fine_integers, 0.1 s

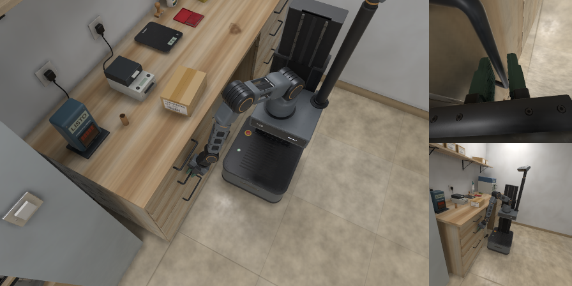R 506 -263 649, 38 -42 -83, -1 89 -45, 20. Camera 962 103 1964, -44 -23 -87, -46 89 0
50591,-26340,64867,-1347,26857,-6441,2028

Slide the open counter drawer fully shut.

50569,-26340,64848,-1335,26850,-6439,2852
